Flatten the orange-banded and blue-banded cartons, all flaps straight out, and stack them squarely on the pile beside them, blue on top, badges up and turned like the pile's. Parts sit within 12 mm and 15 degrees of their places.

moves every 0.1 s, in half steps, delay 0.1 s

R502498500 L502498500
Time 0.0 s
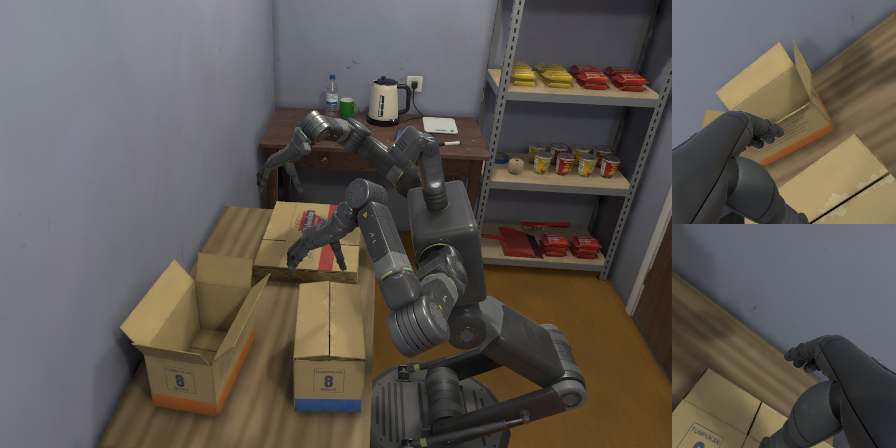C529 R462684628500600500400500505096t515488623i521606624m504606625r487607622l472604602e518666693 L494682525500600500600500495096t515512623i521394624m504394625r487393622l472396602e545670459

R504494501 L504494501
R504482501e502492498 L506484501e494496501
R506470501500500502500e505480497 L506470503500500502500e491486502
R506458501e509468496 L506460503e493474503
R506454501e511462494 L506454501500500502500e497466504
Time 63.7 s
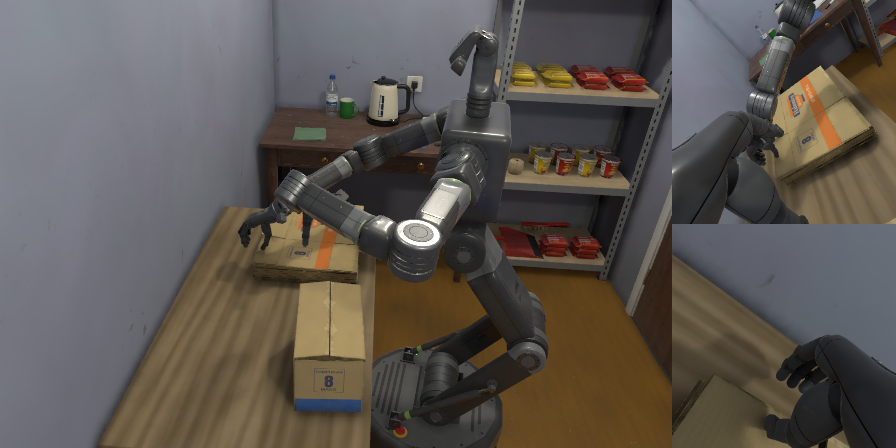C529 R441735628486599502402486511039t514521624i521574625m504574625r487575622l472577609e532672673 L486676559500598519497519402096t515512623i521395624m504393626r487393622l472396603e542641481

R505400511e491458546
R520384524e493450564
R539396540
R551410557
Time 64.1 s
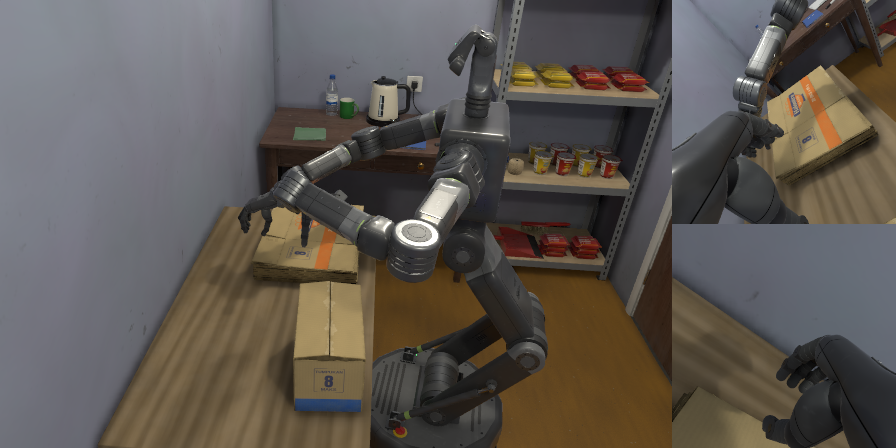C529 R442720630486599502402486511040t515519624i521574625m504574625r487575622l472577609e531665681 L486676559501598519497519402096t515512623i521395624m504393626r487393622l472396603e542641481

R561426571
R569436578e537474598
R571442579e544472594
R572444581e549472589
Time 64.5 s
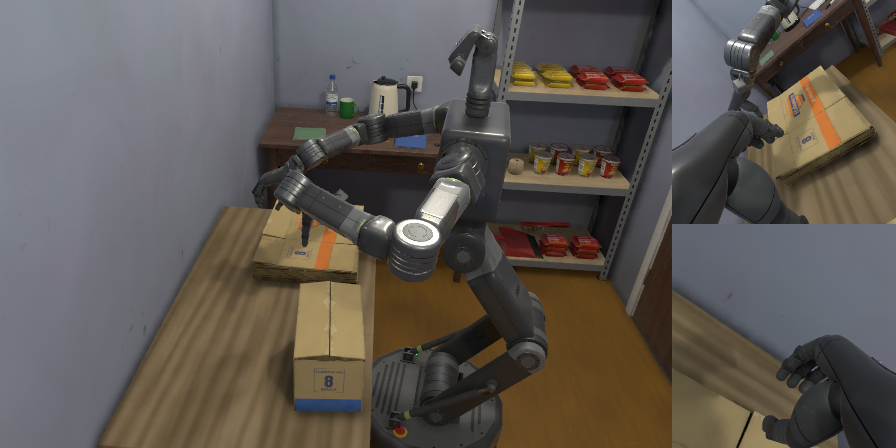C529 R453704643485599502402485511040t515519624i521574625m504574625r487575622l472577609e536660701 L486676559501598519497519402096t515512623i521395624m504393626r487393622l472396603e542641481

R572444581e556472585
R574444581e562472582
R571444579e566470576
R571444579e572470573
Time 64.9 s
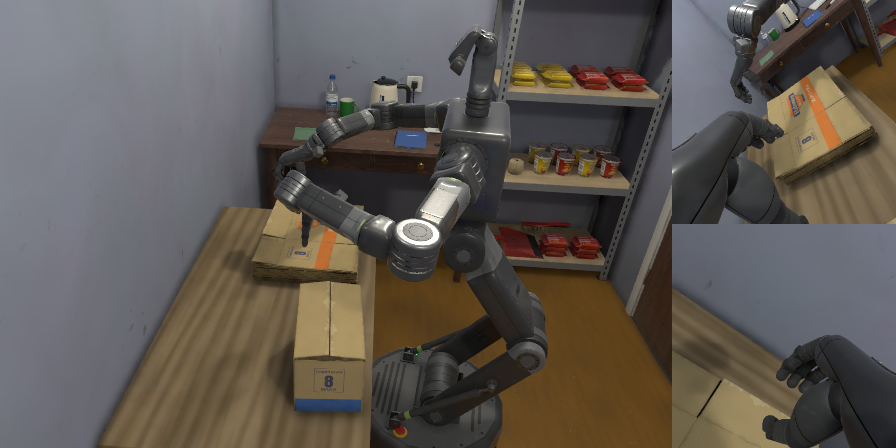C529 R468693659485599502402485511040t515519624i521574625m504574625r487575622l472577609e548654719 L486676559501598519497519402096t515512623i521395624m504393626r487393622l472396603e542641481

R572444581e577466567
R572442583e584466564
R572444581e589464558
R572444581e593464551
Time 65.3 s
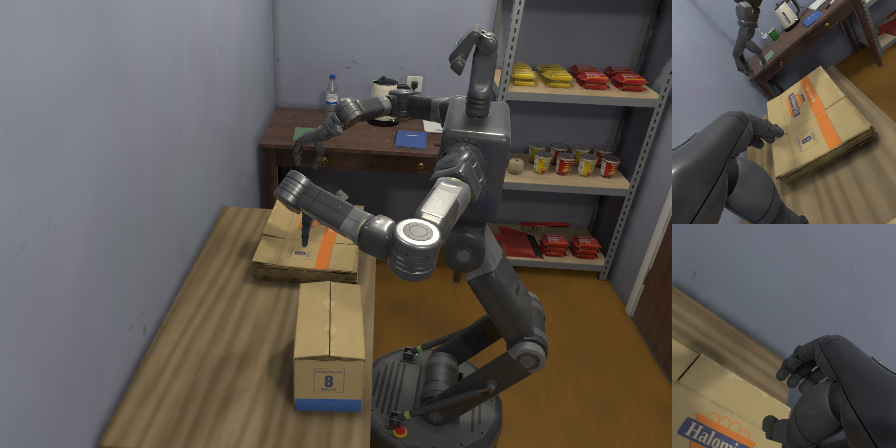C529 R482682675486599502402485511040t515519624i521574625m504574625r487575622l472577609e563648732 L486676559501598519497519402096t515512623i521395624m504393626r487393622l472396603e543641481

R560452567
R540468546
R520486522
hold
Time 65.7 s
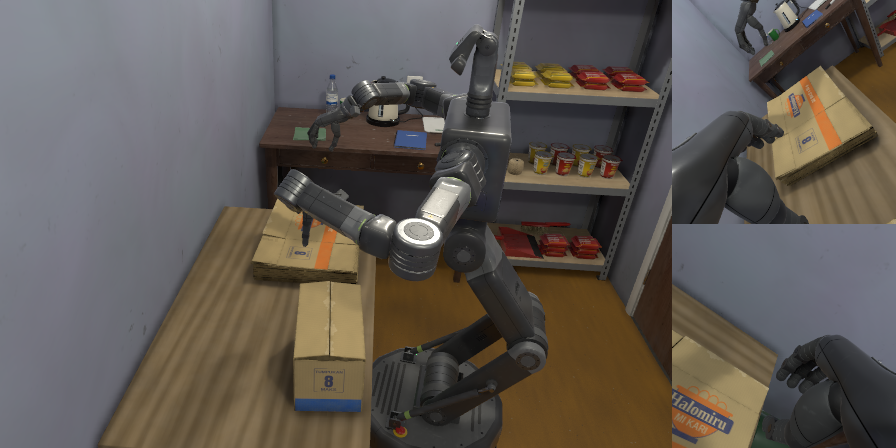C529 R493673688486599502402486511040t515519624i521574625m504574625r487575622l472577609e579642740 L486676559500598519497519402096t515512623i521395624m504393626r487393622l472396603e542641481

hold
R500498500
hold
hold
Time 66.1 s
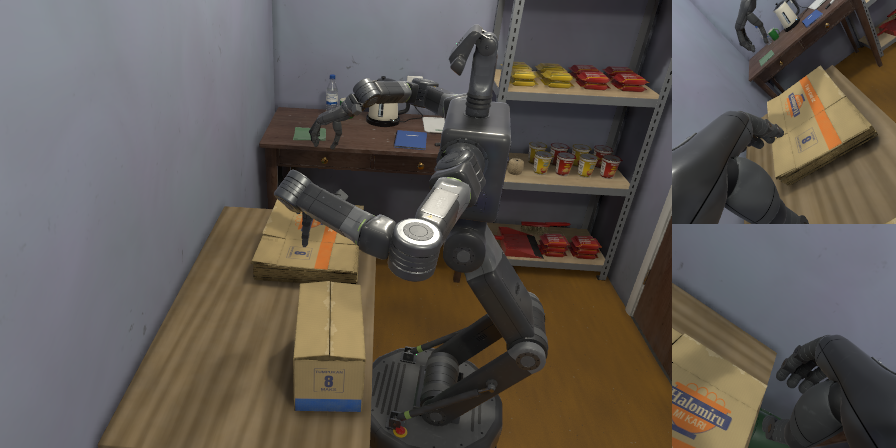C529 R494672689486599502402486511040t515519624i521574625m504574625r487575622l472577609e580642741 L486676559501598519497519402096t515512623i521395624m504393626r487393622l472396603e542641481

hold
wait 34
B499502501
B497509503
B492519507
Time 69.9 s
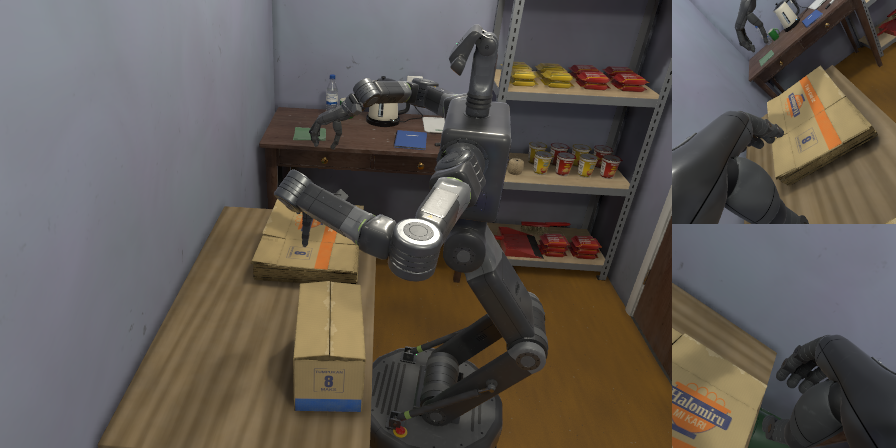C529 R494672689486599502402486511040t515519624i521574625m504574625r487575622l472577609e580642741 L486676559501598518497519402096t515512623i521395624m504393626r487393622l472396603e543641480

B488531512
B483541516
B480550519
B478555521
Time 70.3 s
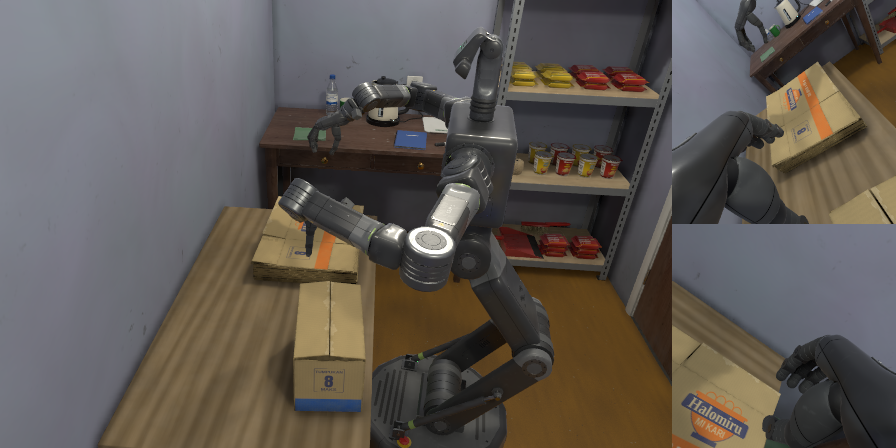C529 R493672674486599501401486508040t515519624i521574625m504574625r487575622l472577609e578642728 L489676544500598518500518402096t515512623i521395624m504393626r487393622l472396603e549640467

B476560523
B475560523
B476559523
B477556522
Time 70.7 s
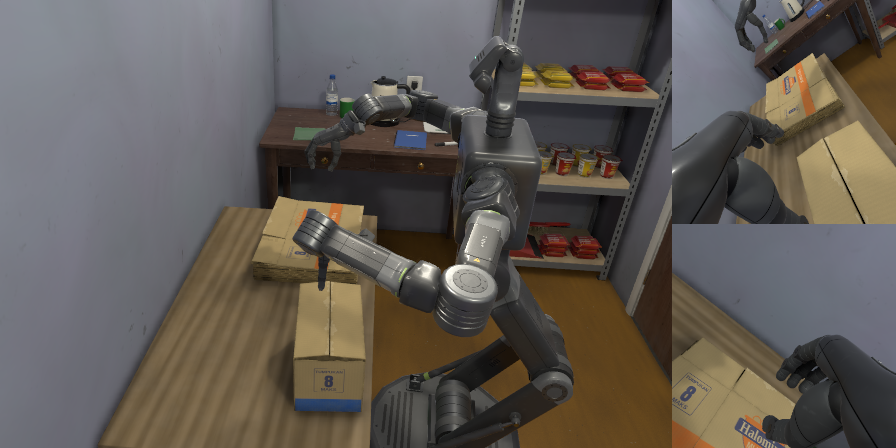C529 R493672641486599500401486502040t515519624i521574625m504574625r487575622l472577609e574642701 L497676511499598519506519402096t515512623i521395624m504393626r487393622l472396603e561641439

B479551520
B482545517
B486535514
B490525510
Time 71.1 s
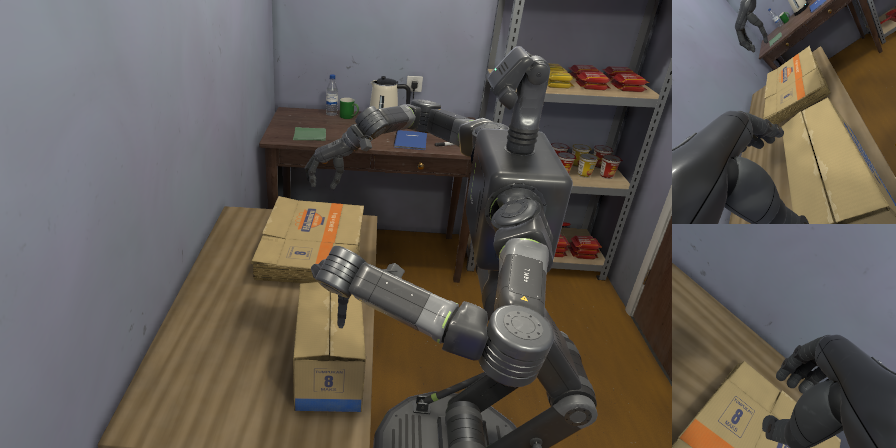C529 R495672611486599500401486496040t515519624i521574625m504574625r487575622l472577609e573642677 L507676482498598519512519403096t515512623i521395624m504393626r487393622l472396603e575641414

B495513505
hold
hold
hold
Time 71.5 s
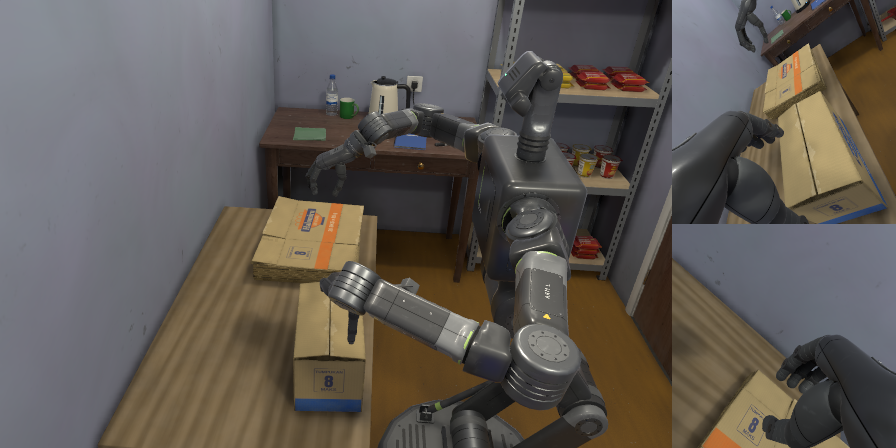C529 R496672603486599500401486494040t515519624i521574625m504574625r487575622l472577609e573642669 L511676473497598519514519403096t515512623i521395624m504393626r487393622l472396603e579641406

hold
hold
hold
hold
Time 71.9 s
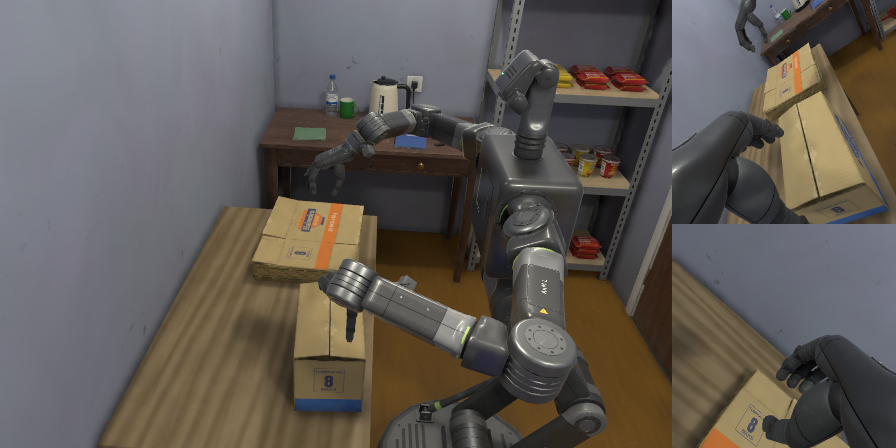C529 R496672603486599499401486494040t515519624i521574625m504574625r487575622l472577609e572642669 L510676474497598518514519403096t515512623i521395624m504393626r487393622l472396603e579641406

hold
hold
hold
R504500494i500501500m500501500r500501500 L502502504498500500500t500498501i500501501m500501500r500501500l500501500
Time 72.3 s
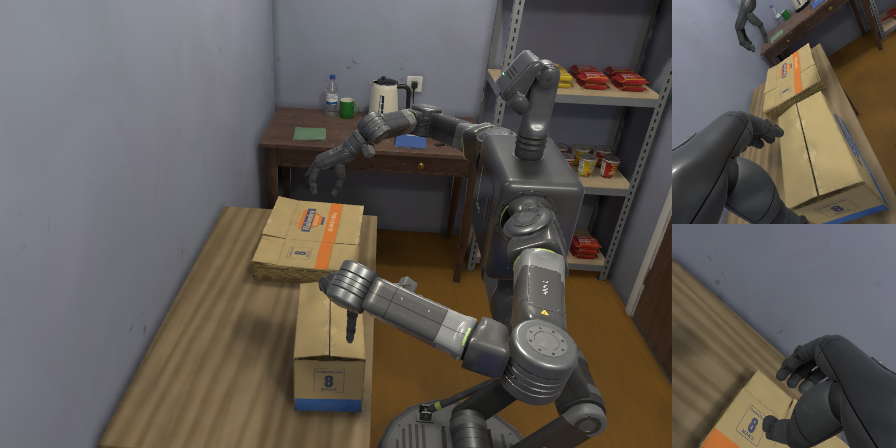C529 R496672603486599499401486494040t515519624i521574625m504574625r487575622l472577609e572642669 L510676474497598518514519403096t515512623i521395624m504393626r487393622l472396603e579641406

R515508457500500502500t500494500i500506500m500506500r500506500l500506500 L505526516484504499500t500489502i500506501m500506500r500506500l500505503
R528518416500502504500t500488500i500512500m500512500r500512500l500512500 L508552533470510498500t500483502i500511501m500512500r500512500l500509504
R534524391500502504500t500484500i500516500m500516500r500516500l501512499 L511568543462512497500i500514501m500511500r500512500l500511505
R534524389498502504500t500482500i500518500m500518500r500518500l500515496 L509568543462512497500t499490500i500512500m500511500r500512500
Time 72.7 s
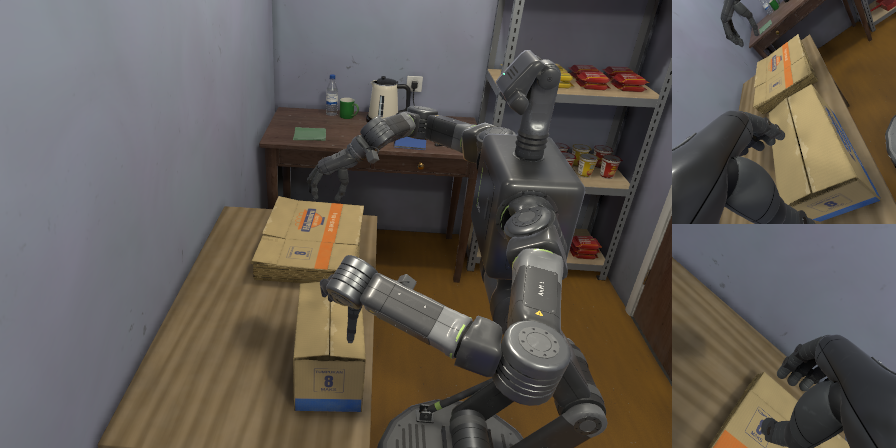C529 R499674595485599499401485494050t515514624i521580625m504580625r487580622l472583610e567644666 L511681477498600508511508401087t516503625i521401626m504399626r487399622l473402606e575643408

R534522389498502504500t500482499i500515500m500518500r500517500l500513494e419524430 L511566541464512499500t499493500i500510500m500511500r500511500l500508502
R536522391500502504500t500484499i500514499m500516500r500515499e416522414 L511558537468510498500t500497500i500503500m500505500r500505500
R536524391500502504500i500509499e419522404 L508536524478506500500t500497500i500503500m500505500r500505500
R536528391500502504500t500495499m500504500l499506497 Lm499500500r500502500
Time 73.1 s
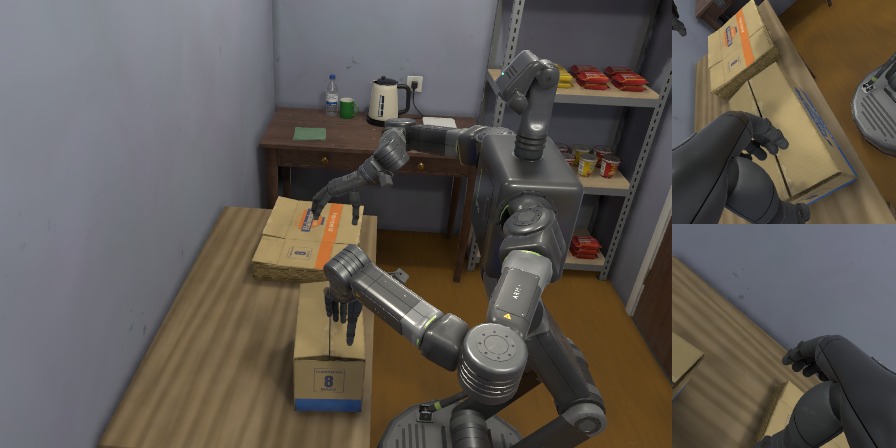C529 R505679572482598499402482496094t515493624i521601625m504602626r487602622l473598606e550649651 L513695484500599483502483401063t515492625i521414626m504413626r487413622l473413609e564649413

R534532393498502506500l499506497 Lt501484498i500509499m500504499
R537538395 L504498500t500500499i500501500m500502500
R537546399500500504500e462538386 Lt501488498i500506499m500506499
R535548401500500504500e472536388 Lt499508500i500496500m500501500
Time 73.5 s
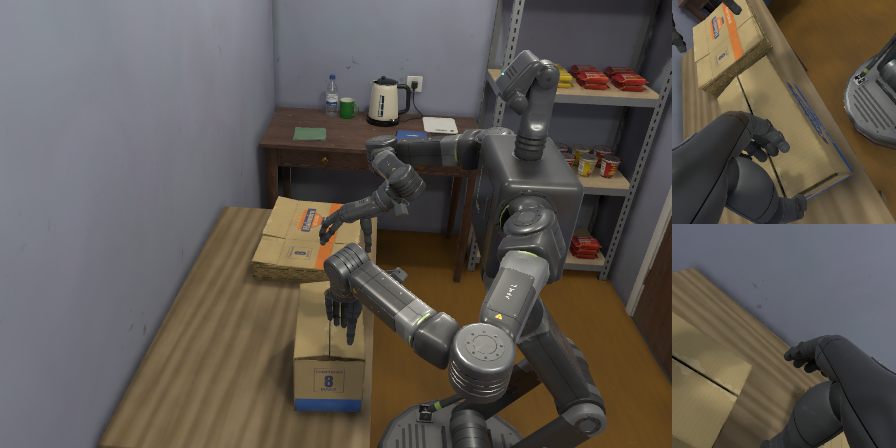C529 R512686550479598499402479497096t515487623i522606624m504606626r487606621l472603603e537656629 L513697484500598479501479402050t516483624i521420625m504415625r488415622l473414609e562650415

R533552403498502504500e484538389
R533556403498502504500e494540390
R533556405500502504500e502538394 Lt500504500m500499500
R532554411500500504500e515546403
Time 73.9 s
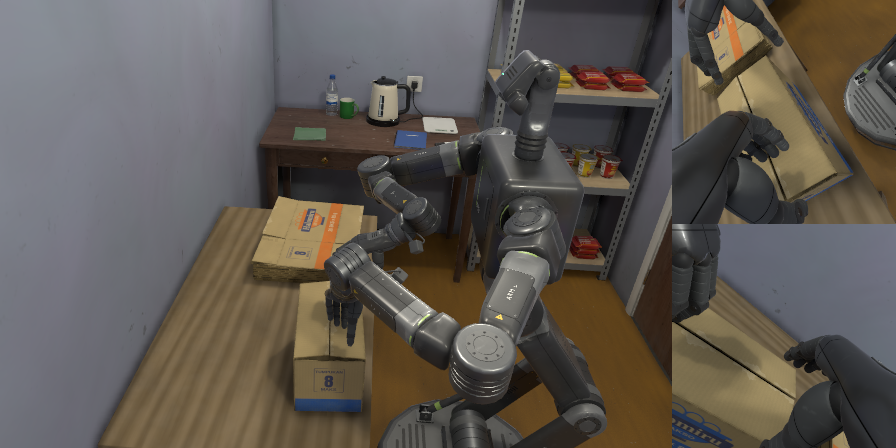C529 R518697530476597500403476499096t515488623i522606624m504606626r487606621l472604602e533664606 L513697484500598479501479402058t515489624i521416625m504417625r488415622l473414609e562650415

R522534442e518544439
R511512479498500502500e514530477
Re506514498
hold
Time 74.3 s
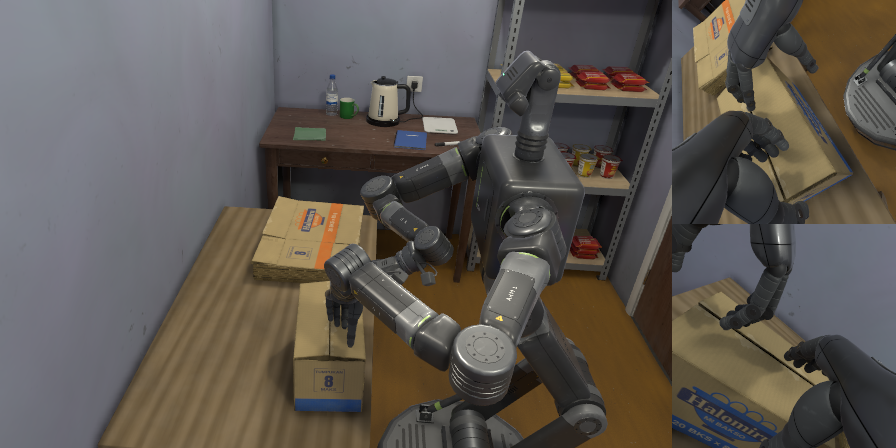C529 R523704517474597500403474499096t515488623i522606624m504606626r487606621l472604602e536672593 L514697484500598479502479402059t515491624i521416625m504416625r488415622l473414609e562650415

hold
hold
hold
hold
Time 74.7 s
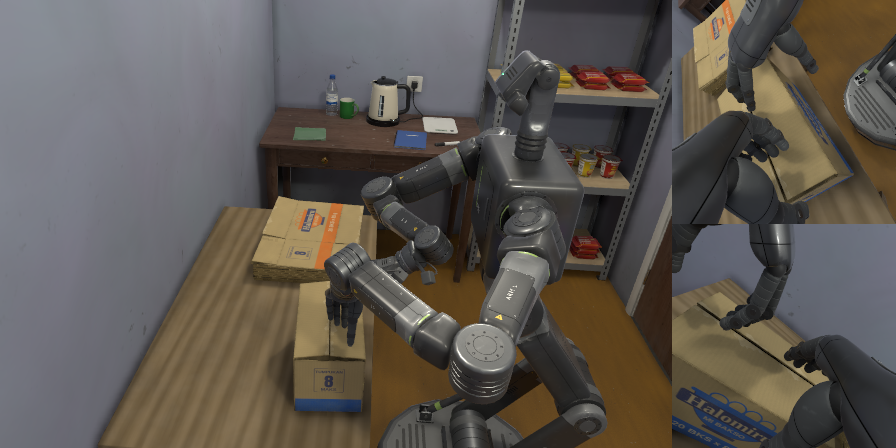C529 R523704517474597499403474499096t515488623i522606624m504606626r487606621l472604602e536672593 L514697485500598479501479402059t515491624i521416625m504416625r488415622l473414609e562650415

R500498502
hold
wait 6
R500522502e512522501 L500528502
R500542502e524542504 L500554502
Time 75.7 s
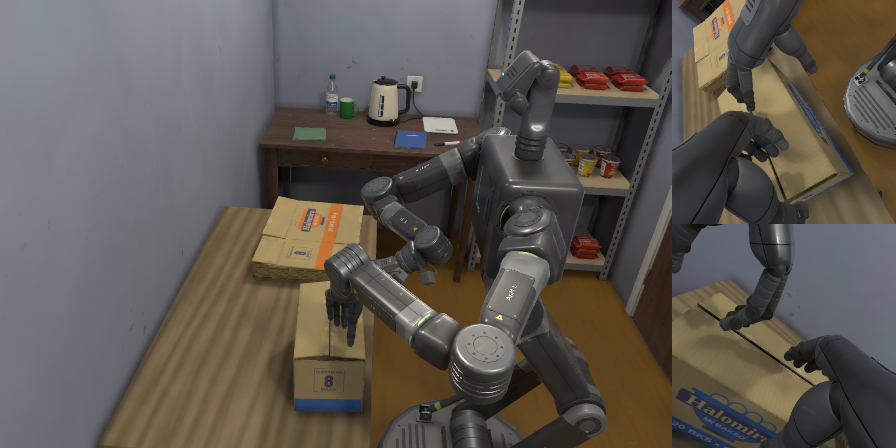C529 R522704517474597499403474499096t515488623i522606624m504606626r487606621l472604602e536672593 L514697484500598479502479402059t515491624i521416625m504416625r488415622l473414609e562650415

R502538502e520536505 L502554502
Re510514499 L502532502
R502500502 L502518502
L502516502
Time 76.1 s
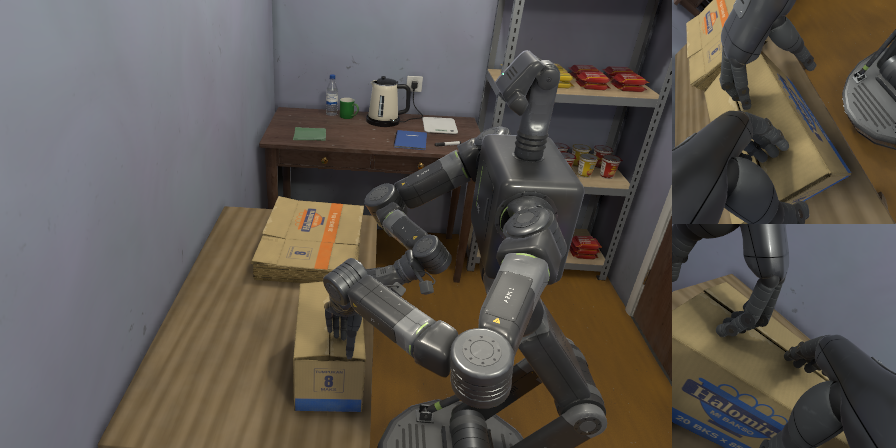C529 R522710517474597499403474499096t515488623i522606624m504606626r487606621l472604602e540678594 L513706485500598479501479402059t515491624i521416625m504416625r488415622l472414609e562652415

hold
hold
hold
Li500497500
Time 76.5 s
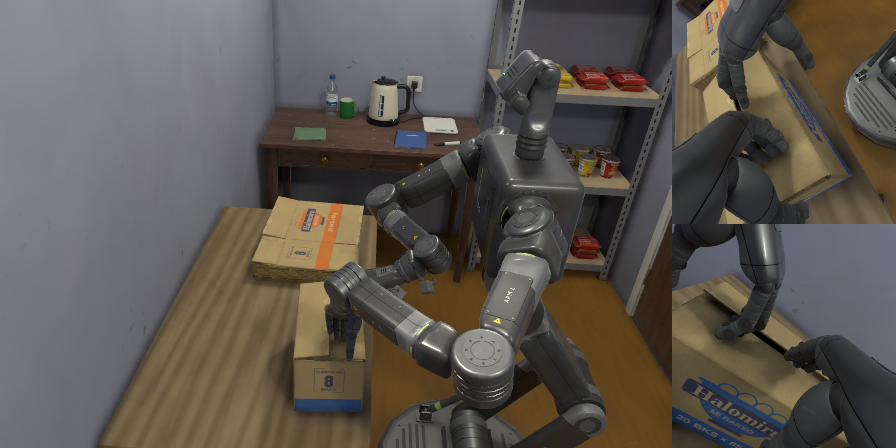C529 R523710517474597499403474499096t515488623i522606624m504606626r487606621l472604602e540678594 L514708485500598480502480402059t515491624i521418625m504416625r488415622l472414609e563653415

Li501497501
Li501496501
R498502502
R494508502
R492514503 Li500495500
R492516501
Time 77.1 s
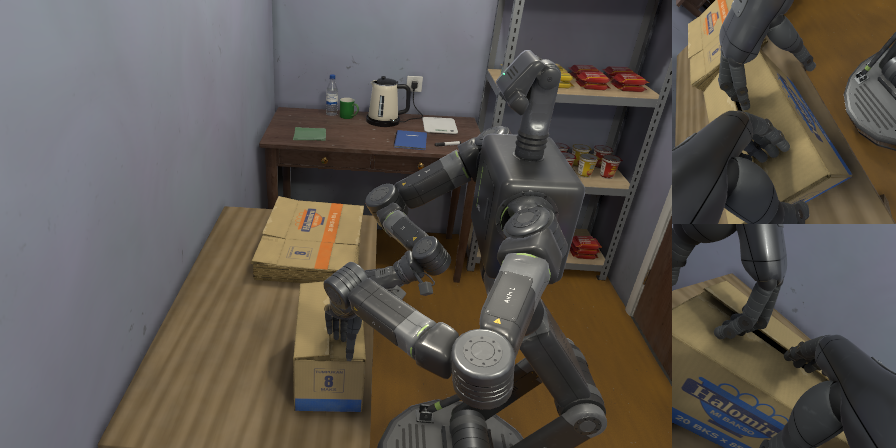C529 R522712517474597500403474499096t515488623i522606624m504606626r487606621l472604602e540678595 L513708485500598480502480402059t515491624i521418625m504416625r488415622l472414609e563653415

R490514501 Li500494500
R486508503
R484502503
R484502501 Li500494500
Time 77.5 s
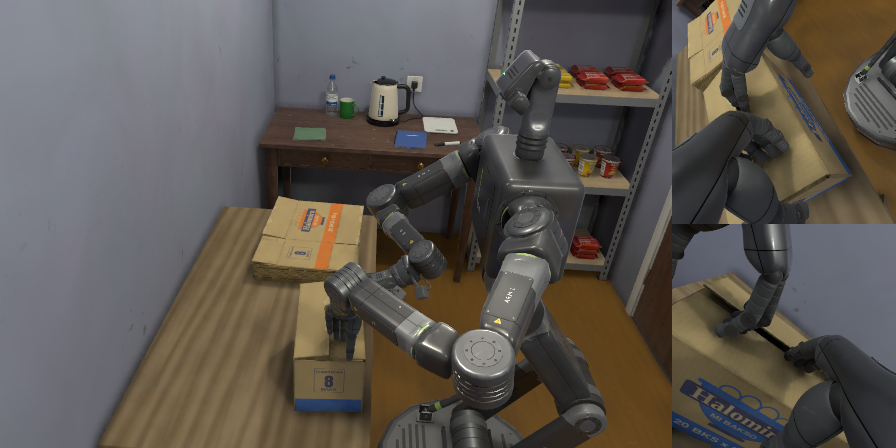C529 R520714517474596499404474499096t515488623i522606624m504607625r487606621l472604602e540679595 L514708485500598480502480402059t515491624i521417625m504416625r488415622l472414609e563653415

R484498501
R484488503 Li501493500
R482478503
R480470501m501503499r500501500
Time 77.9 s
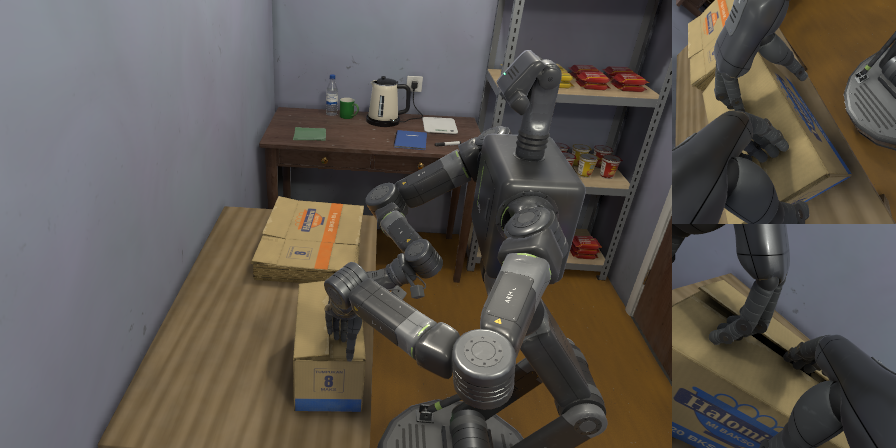C529 R517712517474596500404474499096t515487623i521604625m504604626r487606621l472604602e540678596 L513708485500598480502480402060t515491624i520416625m504416625r488415622l472414609e563653415

R476468502i499503499m501504499e486478499
R472468502
R464468503m500505499
R456470501m500506499
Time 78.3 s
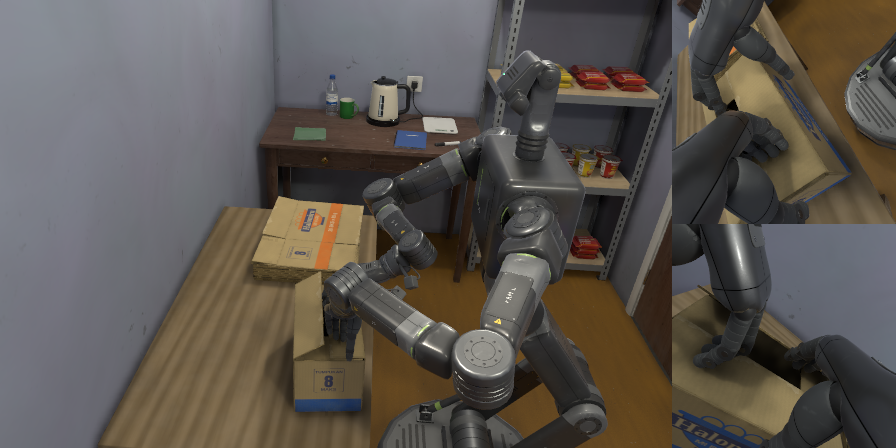C529 R513706517474596499404474499096t515488623i521606624m505604625r487607621l472604602e537674596 L513708485500598480502480402060t515491624i520415625m504416625r488415622l473414609e563653415

R444474502
R432482503i501499500m500503500
R426488501e488476503 Li502496501
R428492501e490476501
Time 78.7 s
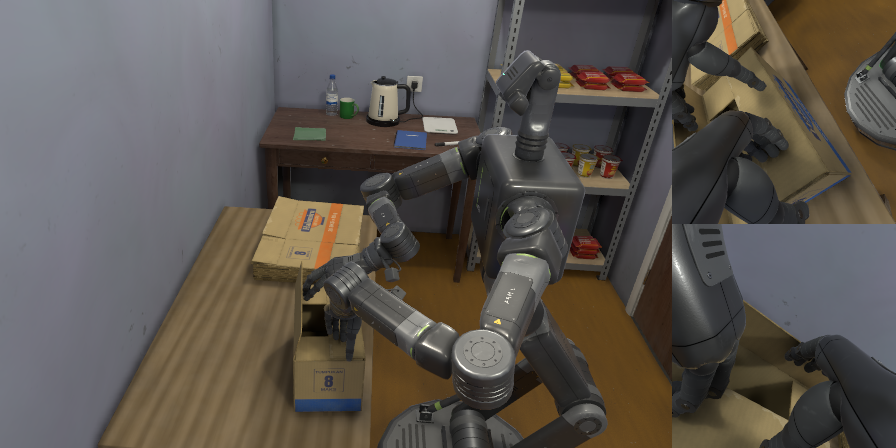C529 R501702517474597500403474499096t515488623i521606624m504609625r487607621l472604602e536671597 L513708485500598480502480402060t515491624i521415625m504416625r488415622l473414609e563653415

R442500500m499499500
R470500502
R492500501m499498500
hold
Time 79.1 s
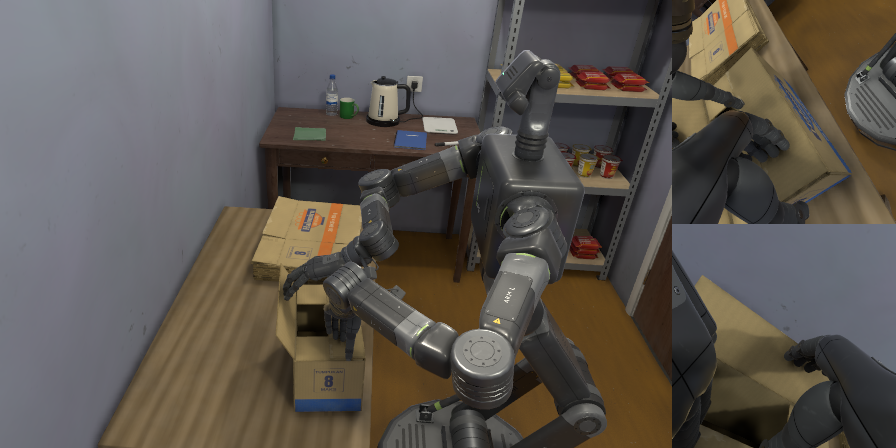C529 R491702517474597500403474499096t515488623i521606624m504608625r487607621l472604602e534667597 L513708485500598481502481402060t515491624i521416626m504416625r488415622l473414609e563653415

hold
Rm501499500
hold
Li501495499
hold
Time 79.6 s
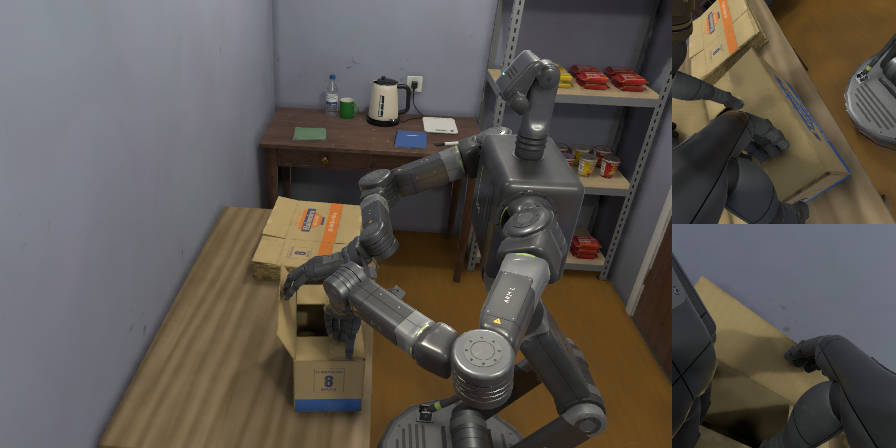C529 R491702517474597499403474499096t515488623i521606624m504606625r487607621l472604602e534667597 L513708485500598480502481402060t515491624i521415625m504416625r488415622l473414609e563653415

hold
Li501496500
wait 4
Li500497500
Li500497501
R506496498500500496500t500509502i500491502m500495501r500495500l500497502 L502502498498500498500
R521490484501496488500t500515502i500485502m500489501r500490500l500493504 L493484492502496500500
R536484471501494480500t500516501i500484501m500487500r500487500l500491504e490476473 L479474481510492499500
R544480465500494476500t500512500i500489500m500489500r500487500l501491504e484458469 L457482463524494502500i500501500
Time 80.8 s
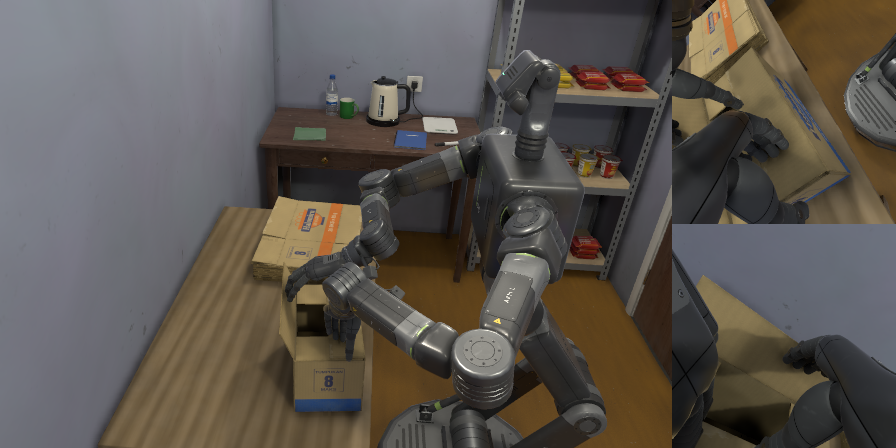C529 R493701516477597499403477498090t515495624i521598626m504602626r487602621l472601604e534667596 L513707484501598481503481402061t515491624i521413626m504416625r488415622l473414609e563653415

R538484469500496474500t500508500i500497500m500489500r500487500l501492503e484454471 L446502446534498502500i500503499
R525498482502496468500t500505500i500496500m500495500r500494500l500492502e487454481 L439512434540500503500
R510512495503498462500m500495500r500495500e487454491 L444516442536500503500
R500520504503500460500t500502500i499500500m499500500e489458493 L463528465522500502500
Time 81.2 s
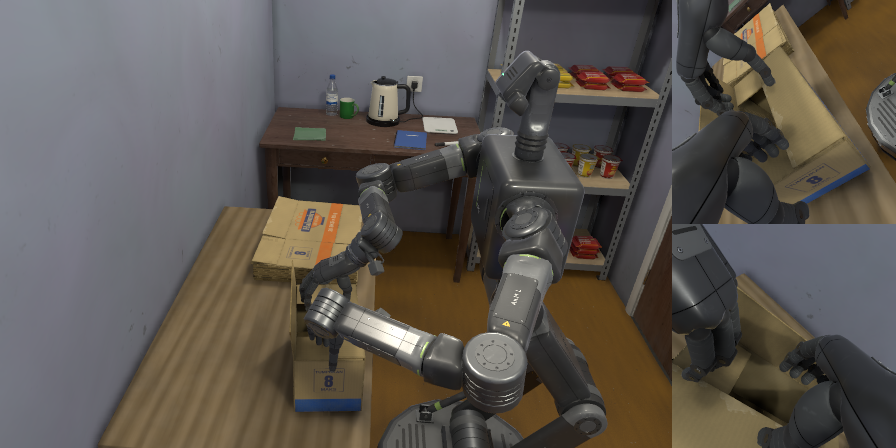C529 R501699509496600500400496495065t515508625i521588626m504588625r487587621l473590609e531659590 L502706475500600503505503400060t515491624i521415625m504416625r488415622l473414609e567653413

R500522506501500460500t500512499i499496500m500497500e495478488 L485534487510500501500
R502522504501500462500t500501500i500499500e501494484 L498522498
R504524502501500462500t500507500i500494500m500496500e500494478 L502508502
R502528500502500466500t500494500i500501500m500499500e500494476
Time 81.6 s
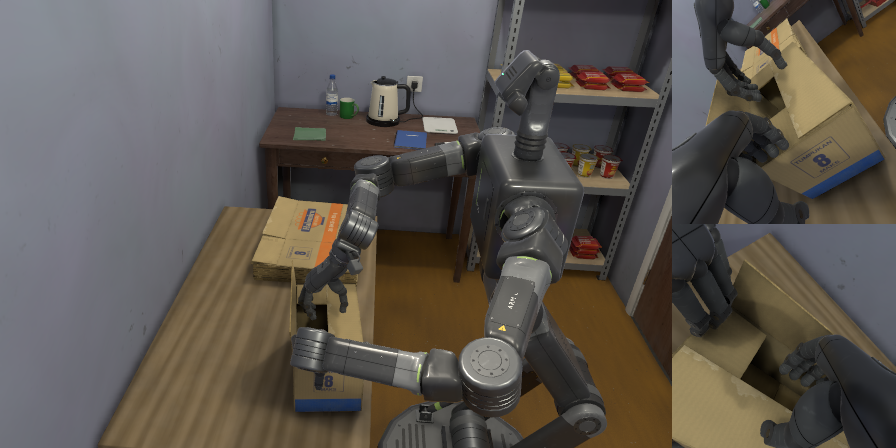C529 R501704510524597501403525495054t515515624i521584626m504585625r487585621l472587609e530654589 L497712470499599514506514401060t515491624i521415625m504416625r488415622l473414609e566656414

R496532502502500468500i500501500e504502474 Lm500499501
R496536502502500470500
R500530502500500470500 Lm500499501
R512520503500500474500
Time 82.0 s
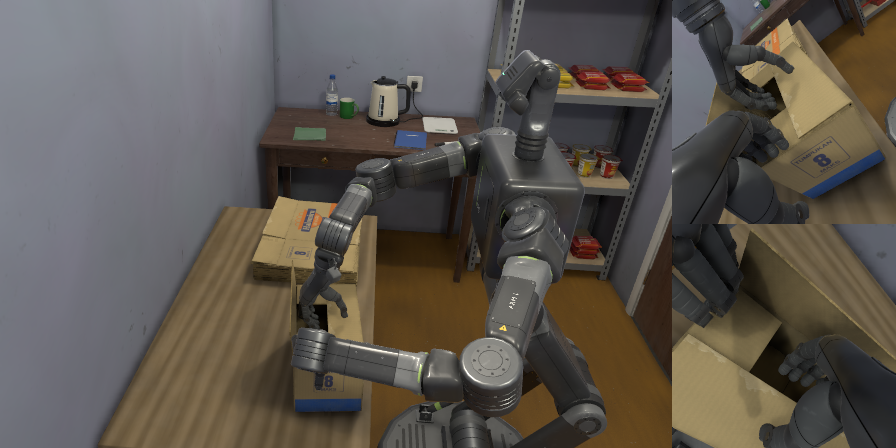C529 R502710509547588503412547495059t515510624i521584626m504584625r487585621l472587609e531654584 L497712470499599514506515401060t515491624i521415625m504416625r488415622l473414609e567656414

R524508504502500476500
R532504504502500476500e501496486
R532496502501500480500e497486492
R526474504 Lm500499501
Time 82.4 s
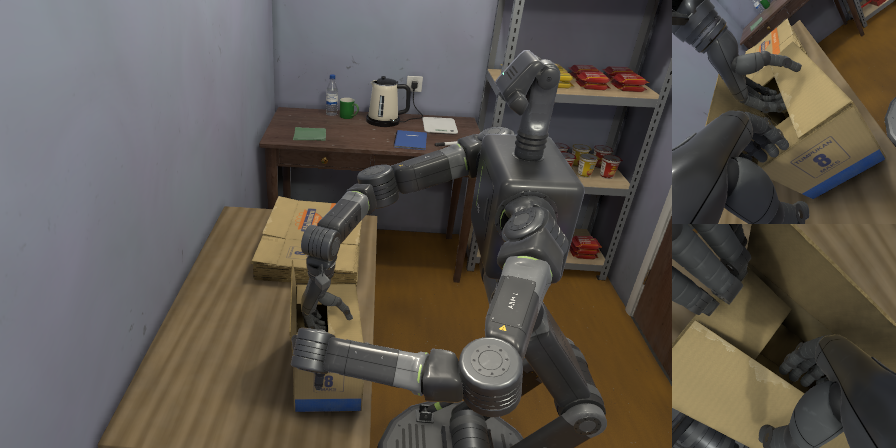C529 R506713510563578503422563495059t515510624i521584626m504584625r487585621l472587609e532656580 L497712470499599515506515401060t515491624i521415625m504416625r488415622l473414609e567656414

R524452504500500502500
R526444504499500516500
R532446504498500526500
R536456503498500532500
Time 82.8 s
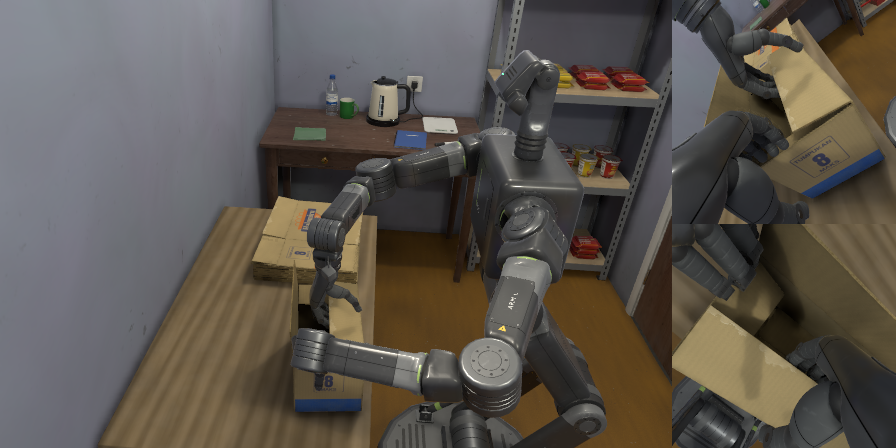C529 R511706510563578503422563496060t515510624i521584626m504584625r487585621l472587609e530652584 L497712470499599514506514401061t515491624i521415625m504414626r488415622l473414609e566656414

R538464503499500538500l501499501 L502498502m500501500
R538472503499500540500 Li500501501
R536478503497500540500e495474512 Lm500502500
R534486504497500538500e498488504
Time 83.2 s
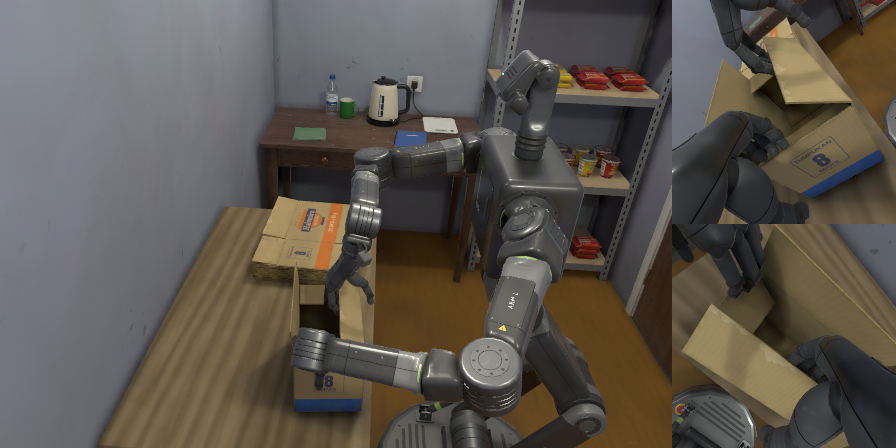C529 R517699510540592502409540495060t515510624i521584626m504584625r487585621l473587609e528647590 L497712470499599514506514401061t515491624i521415625m504414626r488415622l473414609e566656414

R528494504497500538500l500501500e500498496
R524500502497500540500
R520504503499500536500l499502499
R516502501500500526500l500499500e503508484 Lm500502500
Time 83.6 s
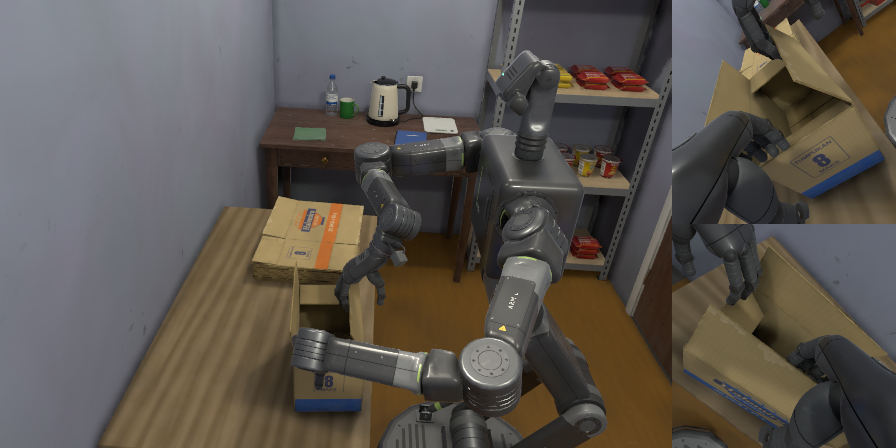C529 R522698511513599500401513495060t515509624i521584626m504584625r487585621l473588609e528645591 L497712470499599514506514401060t515491624i521416626m504415626r488415622l473414609e566656414

R510502501499500514500l499500499e503514490
Rl500499500e502508496 Lm500502499
R502500502500500502500l500499500
R500498502
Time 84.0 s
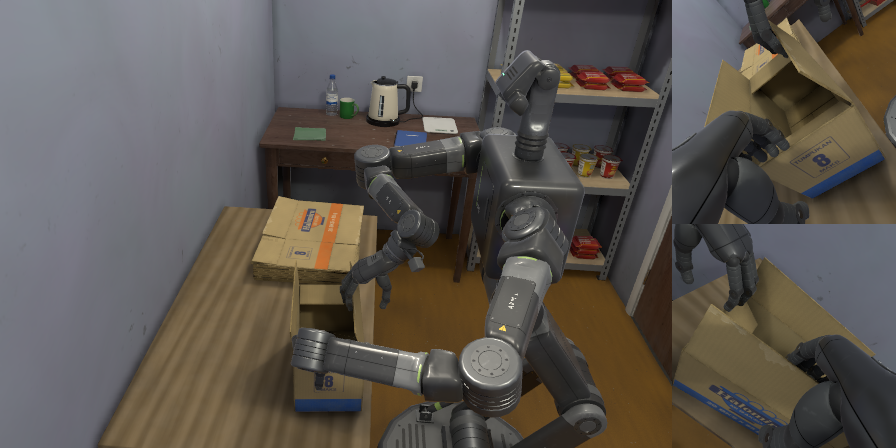C529 R524699511500600499400500494060t515509624i521584626m504584625r487585621l472588609e528647589 L497712470499599514506514401060t515491624i521416626m504415626r488415622l473414609e566656414

Li499500499
Rt500501500m500499500r500499500l500498500 Lt500501500i499499499m499501500r500499500l500498500
R501508508500494500500t500505500i500496500m500495500r500495500l500494500e503518508 L502478502498502500500t500507500i499492499m499494500r500493500l500496500
R495520514500484500500e504536528 L502448506496504498500t500510500i500488500m500489500r500490500l500494499
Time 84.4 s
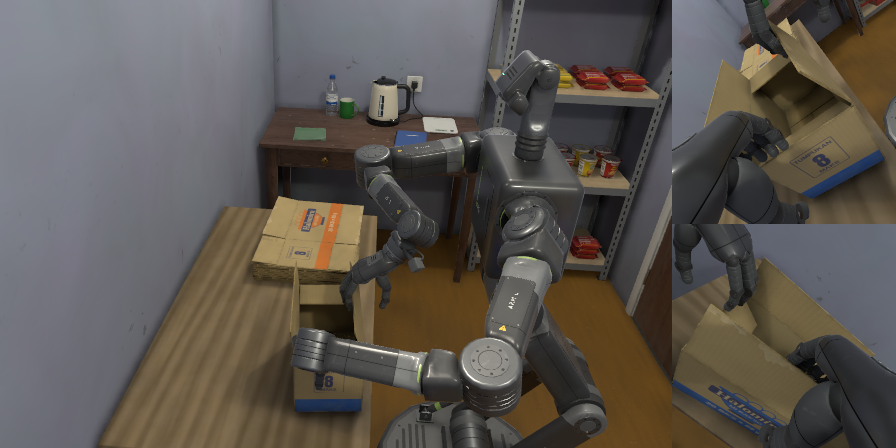C529 R523699511500600500400500494059t515510624i521584626m504584625r487584621l473586609e528646589 L497712470499599514505514401061t515491624i520415625m504415625r488414622l472412609e566656414

R493530519500478500500t500505500i500495500m500495500r500495500l500495500e505536538 L502434522486506497500i501491500r500492500l500495498
R491532521500476500500t500504500i500495500m500495500r500495500l500495500 L503444542471506494500m501495500l500495498
R493526517500480500500t500504500i500495500m500495500r500495500l500495500 L502462554463504493500i501500500
R497520512500486500500t500504500i500501500m500495500r500495500l500495500 L502472556459502491500
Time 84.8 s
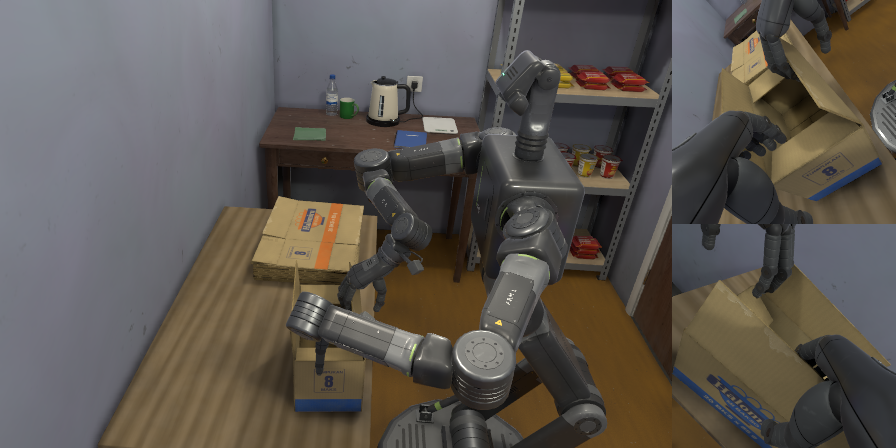C529 R522705514500600500402500479047t515516624i521578626m504577625r487578621l473579609e529652596 L498701475502600501502501400080t515501624i521405625m504405625r487405622l473407608e563653415

R500510506498492500500t500504500i500502500m500495500r500495500l500495500 L502478554459504491500
Rt500504500m500495500r500495500l500495500 L504480552461504491500
Rt500504500m500495500r500495500l500495500 L504482554461504493500
Rt500504500m500495500r500495500l500495500 L504482556459504493500e432484561
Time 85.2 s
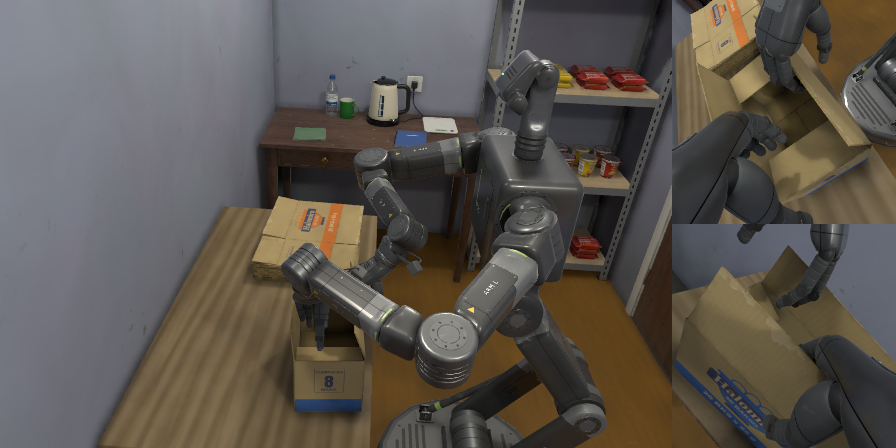C529 R521707515500600500403500475040t515520624i521579626m504571625r487571621l473573609e529653600 L498698484509596473499473404080t515501624i521405625m504406625r487405622l473406607e550652423

Rt500504500m500495500r500495500l500495500 L504482556459504493500e431478569
Rt500504500m500495500r500495500l500495500 L504482554461502491500
Rt500504500m500495500r500495500l500495500 L506484554461502491500
Rt500504500m500495500r500495500l500495500 L506484554461504491500e444474582
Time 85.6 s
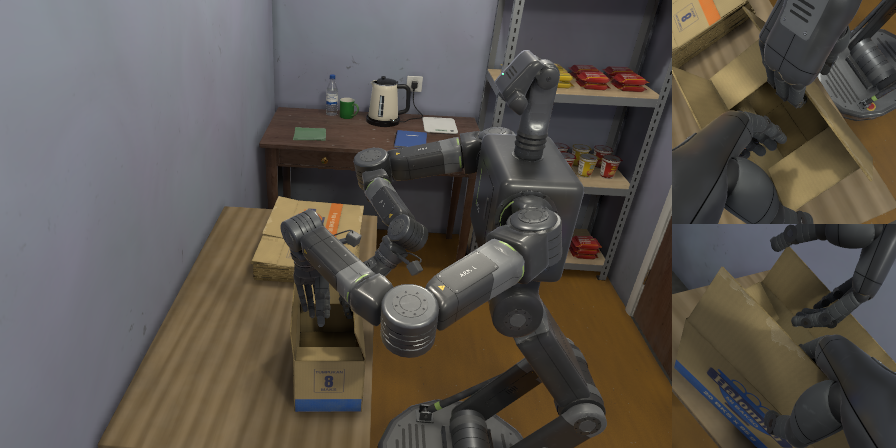C529 R521707515500600500403500475032t515525624i521579626m504565626r488565621l473567609e530653599 L498694494513584447494448415080t515501624i521405625m504406625r487405622l473405607e536648437

Rt500504500m500495500r500495500l500495500 L505488540469504494500e459472565
Rt499504500m500494500r500495500l500495500 L502492522e480474532
Rt499504500m500494500r500495500l500495500 L502496506496500500500
Rt500504500m500494500r500495500l500495500
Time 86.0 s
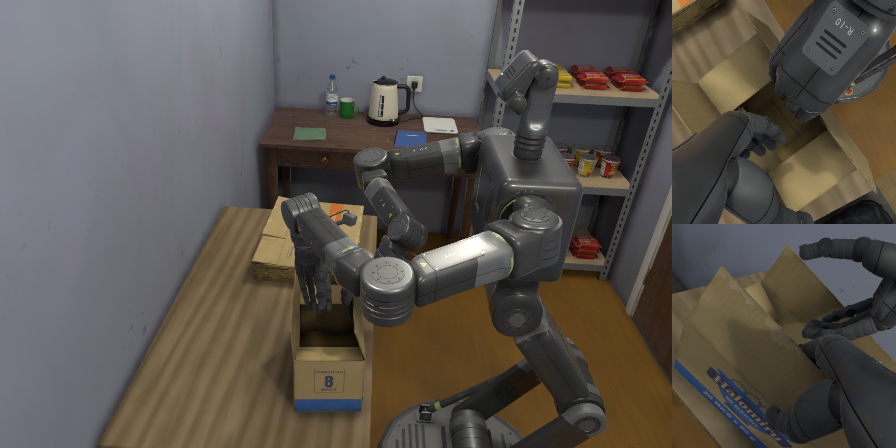C529 R521707515500600499403500475025t515529624i521579626m504558626r487559622l473560609e529653599 L499692500515573433491434425080t515501624i521405625m504406625r487405622l473405607e528643450

Rt500505500m500497500r500495500l500495500
Rt500505500m500500499r500495500l500495500
Rt500505500r500495500
Rt500505500r500497500
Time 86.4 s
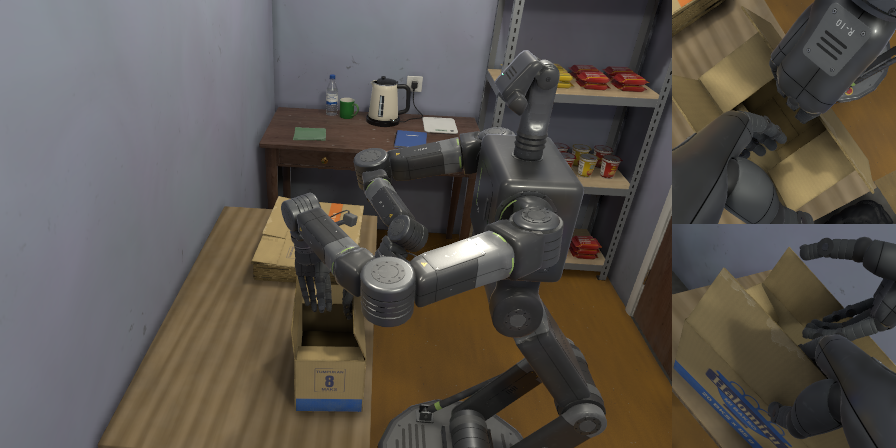C529 R521707515500600500403500475018t515535624i521579626m504555625r487553622l472554609e529653599 L499692500515573433491434425080t515501624i521405625m504406625r487405622l473405607e528642450

Rt500505500
Rt500505500
Rt500505500
Rt501509496i500494499m500498499r500511500l500511500
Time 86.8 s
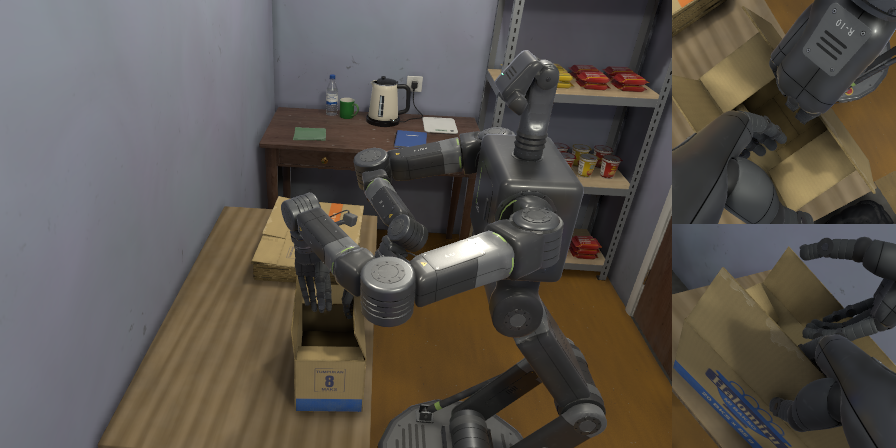C529 R521707515500600500403500475013t515540625i521579626m504556625r487551622l473553609e529653599 L499692500515573434491434425080t515501624i521405625m504406625r487405622l473405607e528643450

Rt503525488i500485498m500494497
R500498502t505537477i500478495m500489495
Rt505534478i500482496m501487493
Rt504530481i500490497m502480490r501494498l500499500
